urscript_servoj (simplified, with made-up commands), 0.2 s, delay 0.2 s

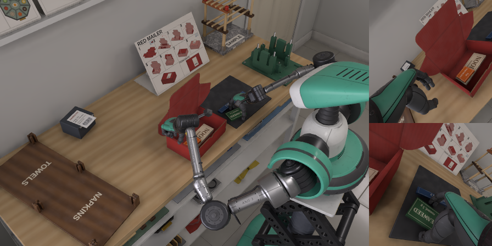R joints 74 66 -90 123 33 -77 92, 463 -248 25, 0 0 -100, 91 -42 0, 76, tips 15 1 124, 24 92 125, 6 92 125, -10 40 66, -21 39 59. L joints 57 50 -35 110 61 -83 18, 529 193 201, 1 -1 -100, -92 40 -1, 28, tips 15 -25 124, 24 -69 125, 7 -68 125, -10 -40 66, -21 -39 60. Torso joints 270. Base. Camera -58 1030 1330, 38 -59 -71, -84 -55 0
right: servoj([1.2869, 1.1575, -1.5723, 2.1491, 0.5839, -1.3360, 1.6071])
right: rq_move(54)
right: set_thumb([0.015, 0.001, 0.124])
right: set_index([0.024, 0.092, 0.125])
right: set_middle([0.006, 0.092, 0.125])
right: set_ring([-0.010, 0.040, 0.066])
right: set_little([-0.021, 0.039, 0.059])
left: servoj([0.9932, 0.8706, -0.6087, 1.9281, 1.0668, -1.4572, 0.3178])
left: rq_move(181)
left: set_thumb([0.015, -0.025, 0.124])
left: set_index([0.024, -0.069, 0.125])
left: set_middle([0.007, -0.068, 0.125])
left: set_ring([-0.010, -0.040, 0.066])
left: set_little([-0.021, -0.039, 0.060])
set_torso([0.270])
set_base([0.000, 0.000, 0.0000])

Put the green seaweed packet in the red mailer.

right: servoj([1.2795, 1.1529, -1.5749, 2.1422, 0.5741, -1.3303, 1.6120])
right: rq_move(104)
right: set_thumb([0.015, 0.007, 0.124])
right: set_index([0.024, 0.087, 0.125])
right: set_middle([0.006, 0.087, 0.125])
right: set_ring([-0.010, 0.041, 0.066])
left: servoj([0.9943, 0.8690, -0.6099, 1.9256, 1.0661, -1.4574, 0.3170])
left: rq_move(180)
left: set_ring([-0.010, -0.041, 0.066])
set_base([0.000, 0.000, 0.0004])
